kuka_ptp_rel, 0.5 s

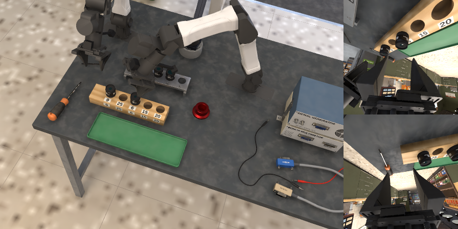R joints 10 -14 121 41 90 1, 357 -248 117, 53 9 -85, -16 99 1, 60. L joints 49 22 82 42 91 1, 370 -54 121, 38 -41 -83, 74 67 1, 60. Camera 1073 329 1181, -52 -18 -84, -43 90 8

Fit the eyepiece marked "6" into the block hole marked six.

L: PTP_REL {A1 0.04, A2 -1.51, A3 -3.45, A4 5.31, A5 0.00, A6 0.00}
